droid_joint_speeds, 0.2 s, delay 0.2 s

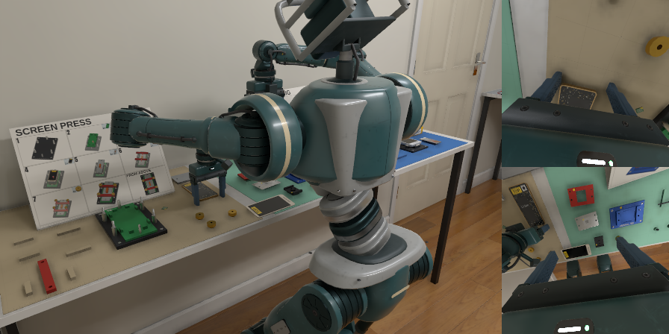R joints 107 26 -87 101 -72 97 -104, 411 -65 244, 0 0 -100, 0 -100 0, 110. L joints 91 37 -109 105 -95 72 71, 430 143 13, 0 0 -100, -4 100 0, 84. Torso joints 346. Base. Camera -566 660 564, 77 -52 -37, -57 -82 -2

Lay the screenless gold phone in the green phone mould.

[0.00, 0.00, 0.00, 0.00, 0.00, 0.00, 0.00, 0.00, 0.15, 0.05, 0.10, 0.09, 0.15, 0.16, -0.01, 0.23, 0.000, 0.000, 0.000, 0.00]
